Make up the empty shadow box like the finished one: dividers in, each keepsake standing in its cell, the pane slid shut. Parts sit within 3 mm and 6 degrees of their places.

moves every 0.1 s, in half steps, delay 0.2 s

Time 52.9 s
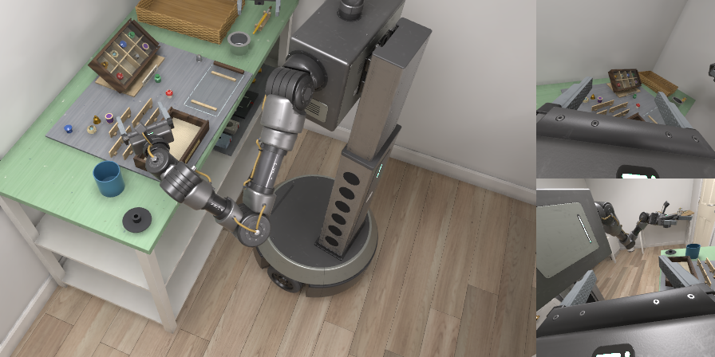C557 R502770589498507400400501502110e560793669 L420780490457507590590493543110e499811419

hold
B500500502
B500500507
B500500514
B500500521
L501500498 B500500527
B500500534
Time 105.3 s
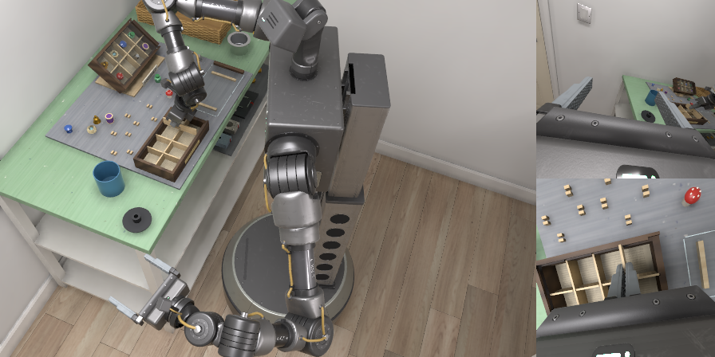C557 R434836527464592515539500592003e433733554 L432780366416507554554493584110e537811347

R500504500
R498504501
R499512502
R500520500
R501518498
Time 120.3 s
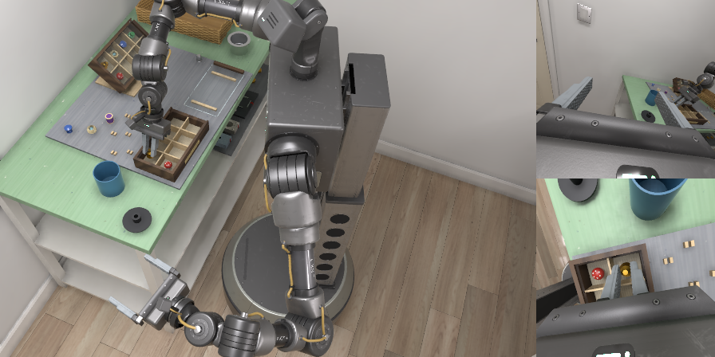C557 R419837494487593466408501539018e436746573 L432780366416507554554493584110e537811347

R500518500
R500510500
hold
R500502500500500500510
R500502500500500500505
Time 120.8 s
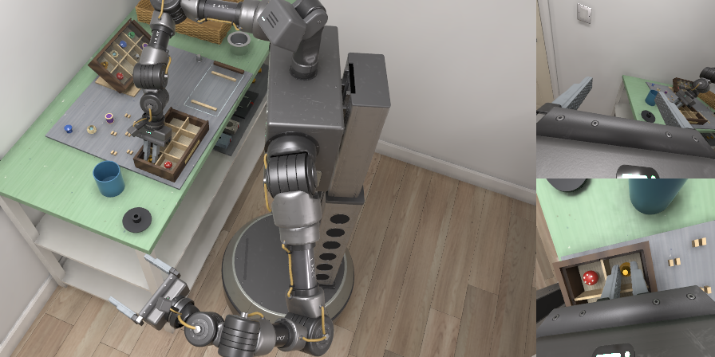C557 R419843494486593467408500539018e436750572 L432780366416507554554493584110e537811347

hold
hold
R500496500
R500478500
R498456501
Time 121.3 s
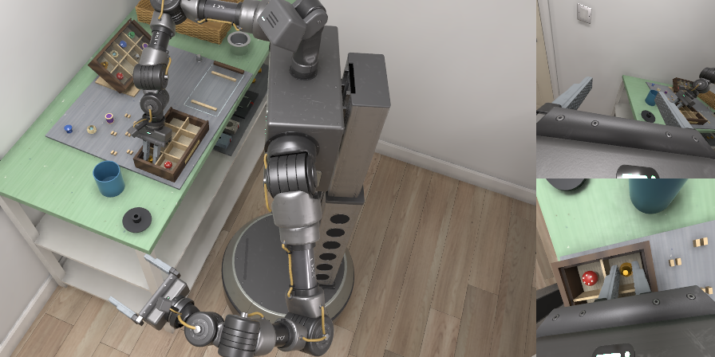C557 R419844494486593467408500539023e436750572 L432780366416507554554493584110e537811347

R489432509500506500500
R478420519498514499500
R458442532498524501500
R439474545497532503500
R429494551497536503500
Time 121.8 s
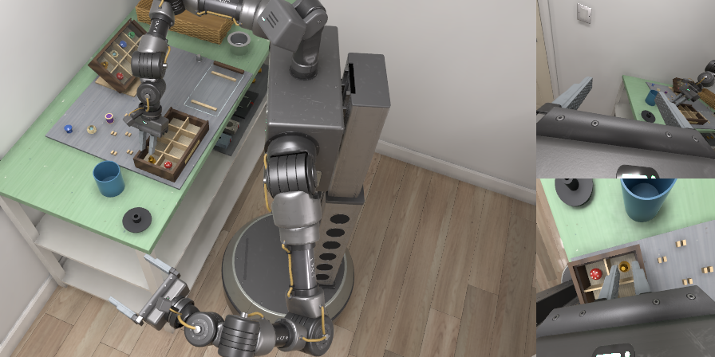C557 R416831496484593467410500543023e437741575 L432780365416507554554493584110e537811347

R429500553497538503500
R429500551497538503500e506498514
R431500551497538503518
R431498551499538504500
R431500553499538504500
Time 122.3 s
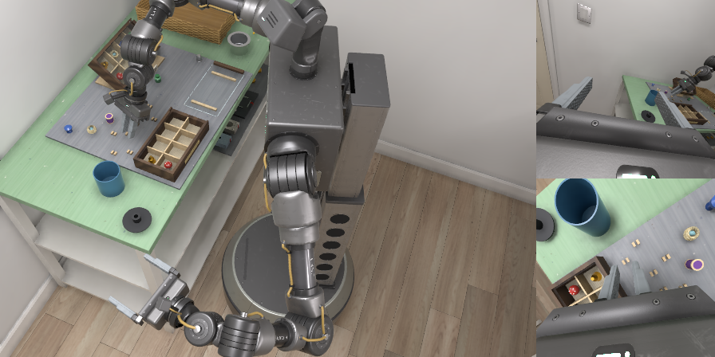C557 R399828509472592472428499569023e439740581 L432780366416507554554493584110e537811347

R431502553497538503500
R429504553497538503500
R427518546497536503500
R430534534499530504500
R446542520499518502500
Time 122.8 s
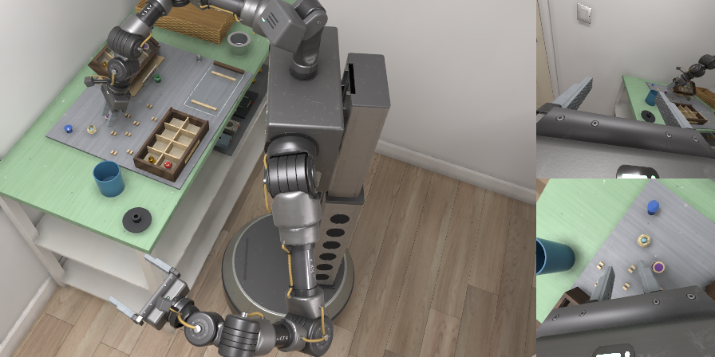C557 R380828522461590481457500590041e440742582 L432780366416507554554493584110e537811347

R467538505499508502500
R486524498
hold
hold
hold
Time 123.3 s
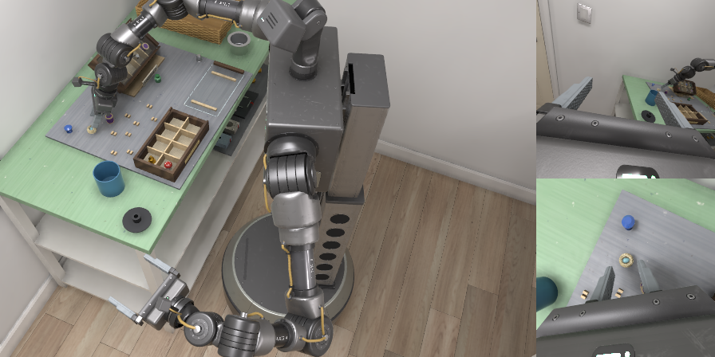C557 R368837527458590487471500596041e437750577 L432780366416507554554493584110e537811347

R492518498
R483536495
R479544494
R481538495
R488524497
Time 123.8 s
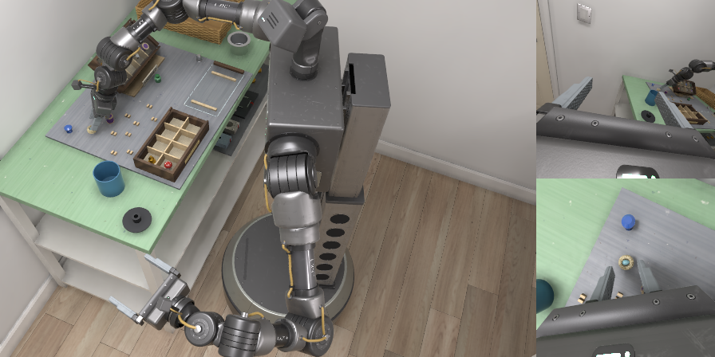C557 R366840526457589487471500596041e437752574 L432780366416507554554493584110e537811347

R496510499502498501500
hold
R500500500500500500500
R500500500500502500485
hold
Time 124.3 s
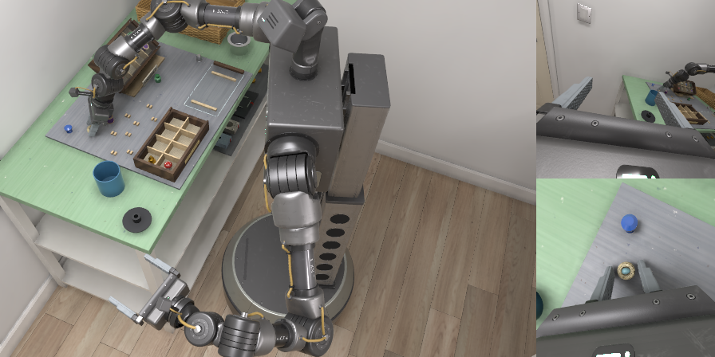C557 R363846526457590487470499595041e436757570 L432780366416507554554493584110e537811347

R500498500500500500500
hold
R500496500
R502480501500500500496
R502460501
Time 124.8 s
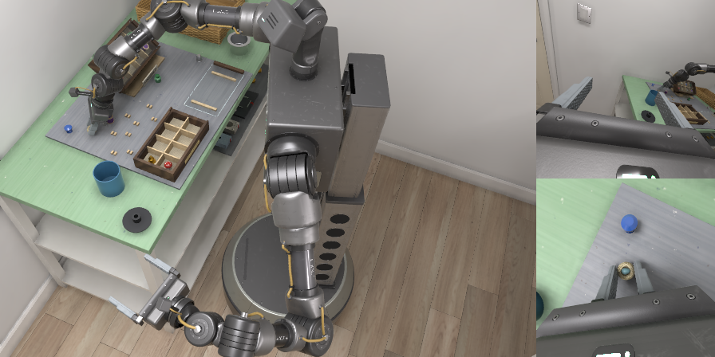C557 R363846526457590487470500595029e436756570 L432780366416507554554493584110e537811347

R509432496500496500500
R523418492500490500500e504438528
R550430485500478500500e514442539 Le502498501
R575456478501468498500
R587484473499464498500
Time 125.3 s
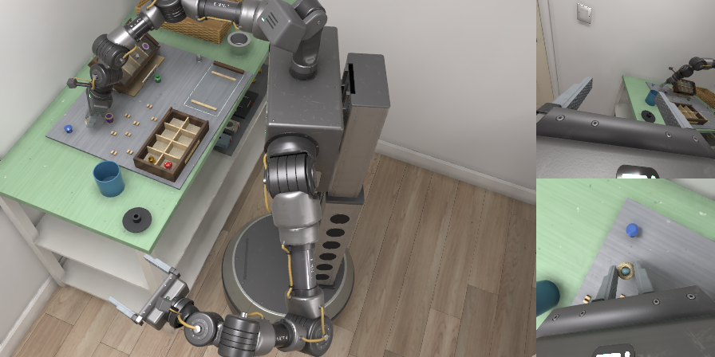C557 R366833525457589486467499594029e437748574 L432780366416507554554493584110e537811347

R587494471498464499500
R589502471498462499500
R589500471500462500500
R591500472501462498500
R589500471501464498500e511494520
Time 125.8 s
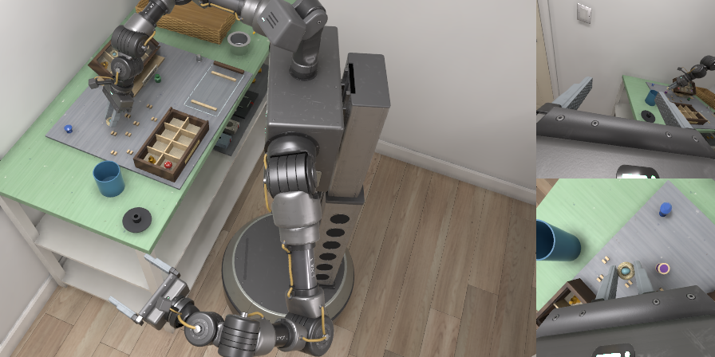C557 R387827518464589473440499580029e441742586 L432780366416507554554493584110e537811347

R589502471499464498500e508496515
R589502473498462499500e507496510
R588506475500462500500
R581510477500466500500
R557518483501476498500
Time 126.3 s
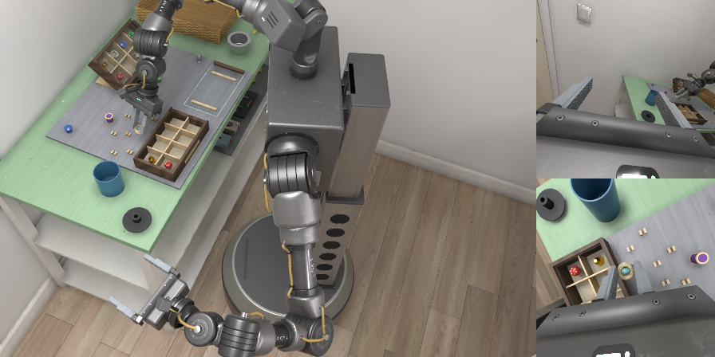C557 R411827511475589463417499555029e444740591 L432780366416507554554493584110e537811346

R532526490501488498500
R514520496
R504508499498498499500
hold
R500500500500500500500
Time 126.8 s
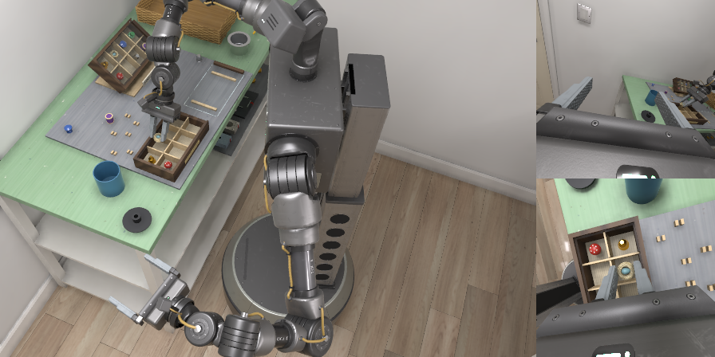C557 R424832507482590459408500539029e444744592 L432780366416507554554493584110e537812346

R500502500
R500512500
R500524500
R500536500
R500540500
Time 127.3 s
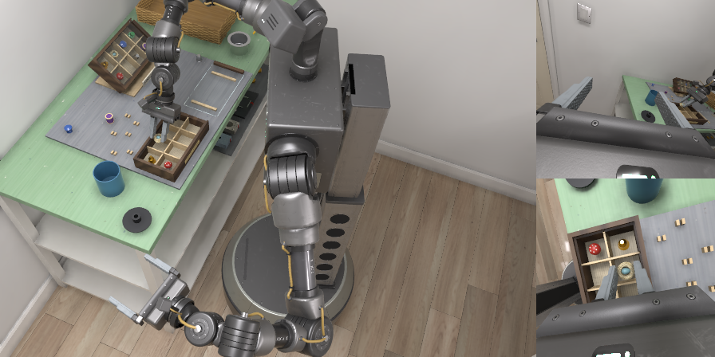C557 R424833507483590459408500539029e444745592 L432780366416507554554493584110e537812346

R500538500
R500528500
R500518500
R500510500
hold
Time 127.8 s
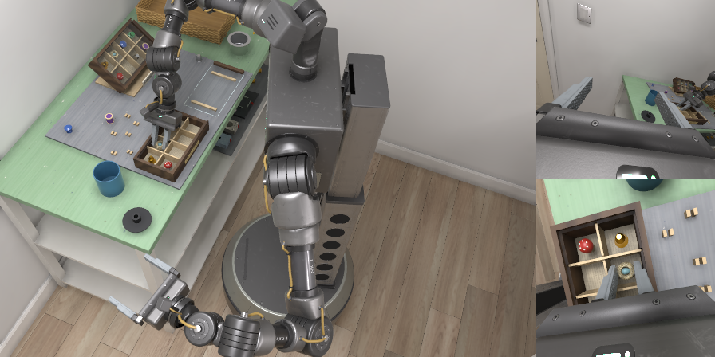C557 R424842507483590459408500539029e444752591 L432780366416507554554493584110e537812346

R500502500500500500510
R500502500500500500504
R500498500
R500480500
R501458502
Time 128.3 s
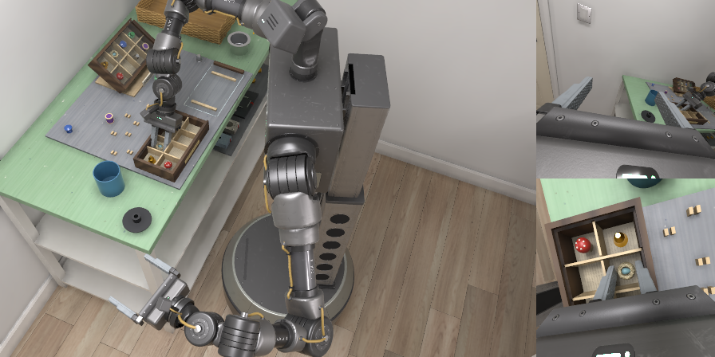C557 R424844507483590459408500539037e444754591 L432780366416507554554493584110e537812346

R504432514500504500500e506442514
R507418527501510498500
R513440558501522496500
R520476585503532497500
R524494598504536495500
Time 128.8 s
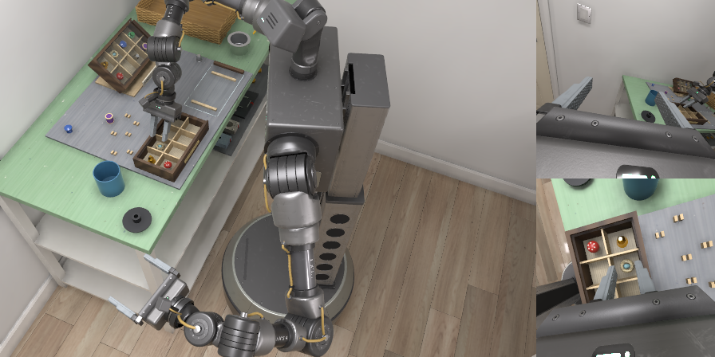C557 R425831510482590460409500542033e446743594 L432780365416507554554493584110e537811347

R525500601502536494500
R526500599502536494500e562492566
R524500598504536495500e565490562
R524500598504536495500e568496559
R526502599504536495500e571502556
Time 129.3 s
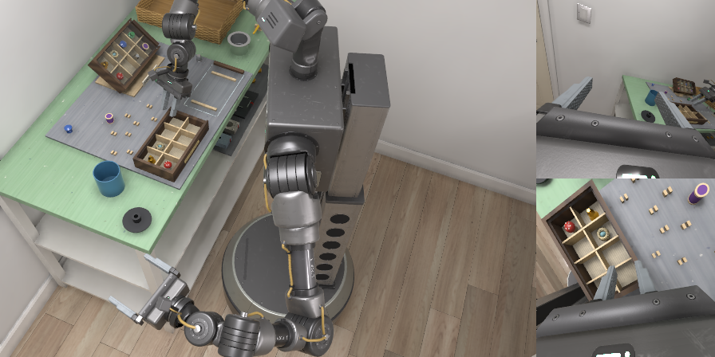C557 R431828534474591468427503568033e460740612 L432780366416507554554493584110e537811346

R526500599503536497500e576502553
R525500601504538495500e581498550
R525500601504538495500
R526500599504536495500
R526500599504536495500
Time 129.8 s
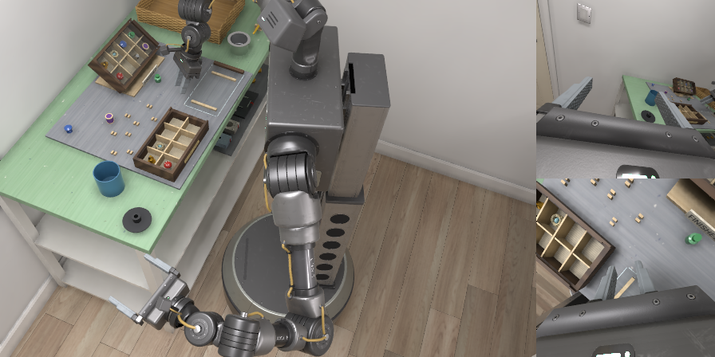C557 R437827561469593480454503589033e481739627 L432780366416507554554493584110e537811347

R525502601504536495503
R525500601504536495500
R528500599504538495500
R528500599504538495500
R526502599504536495500
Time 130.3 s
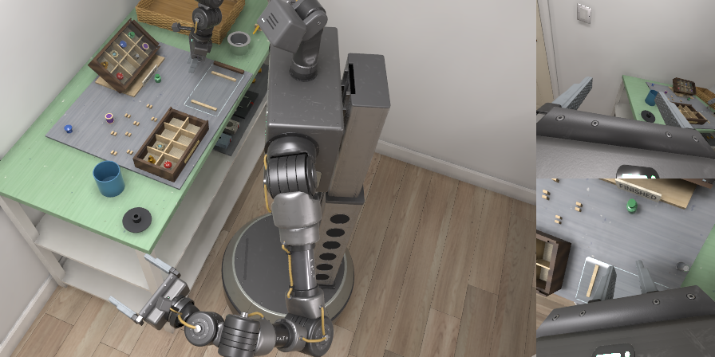C557 R444828588469595493486503599036e503743637 L432780366416507554554493584110e537811346

R523516596504534495500
R515530585503530497500
R503538555502520499500
R495538526
R494524507
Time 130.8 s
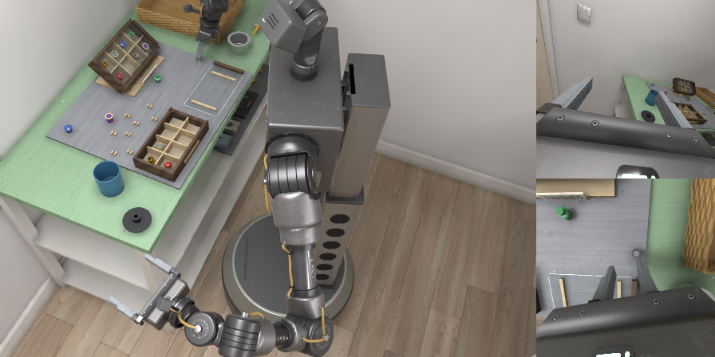C557 R450831613473596504518501598036e519748639 L432780366416507554554493584110e537812346

hold
R499500498500500500500
hold
R498502499
R493518504500502500500
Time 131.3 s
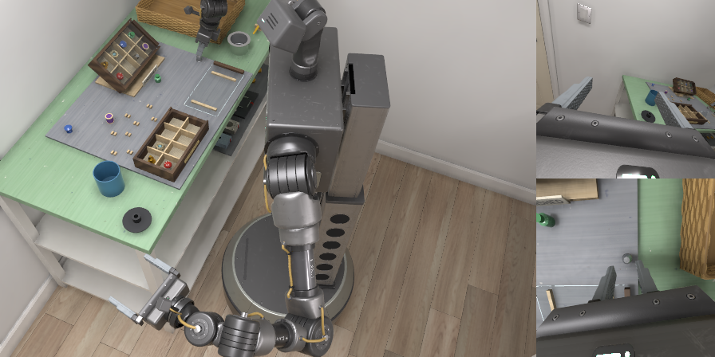C557 R449836616473596506521500598036e518749639 L432780366416507554554493584110e537811346

R487536509
R485544508
R486542504
R491528502
hold
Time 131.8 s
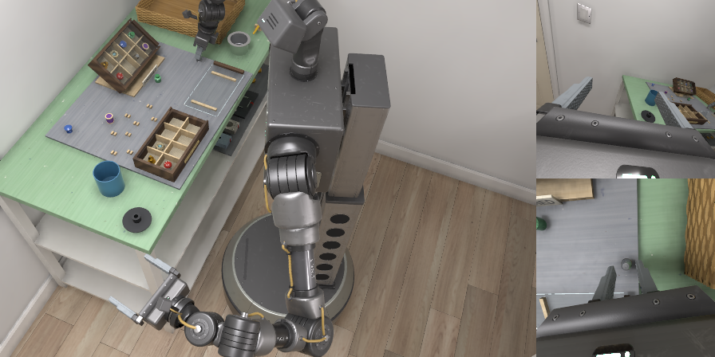C557 R447842617474596506522500597036e514749639 L432780366416507554554493584110e537811346

hold
hold
R500500500500500500482
hold
hold
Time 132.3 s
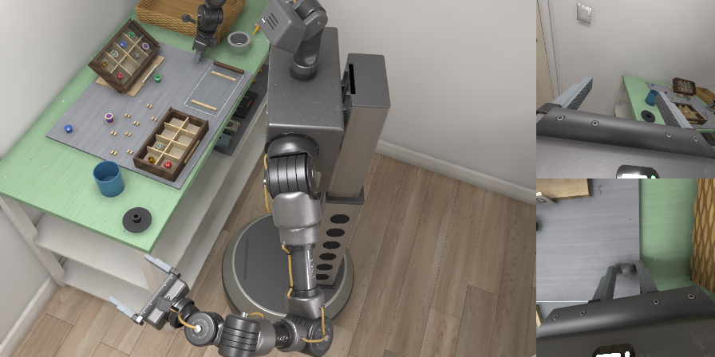C557 R446846617473596506522500597036e512749638 L432780366416507554554493584110e537811346

hold
hold
hold
R500490500500500500497
R500472500
R499446496500498500500
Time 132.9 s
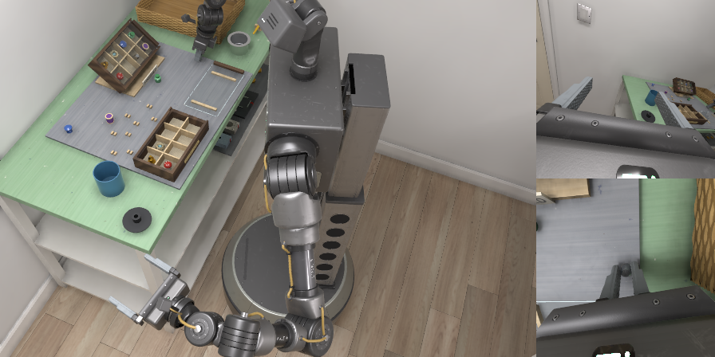C557 R446846617474596506522500597020e512749638 L432780366416507554554493584110e537811346

R500422485500494500500
R500422463500486500500
R498442435500474500500
R496470413500466500500
R493490407501464498500
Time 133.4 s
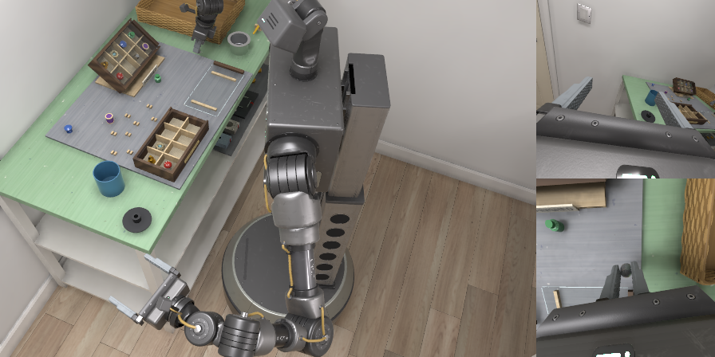C557 R446831614473596505517500598020e516747639 L432780366416507554554493584110e537812346

R494498405501464498500e437480486
R496500405498464499500
R498500404498464499500
R500500406500464500500
R498500406500462500500
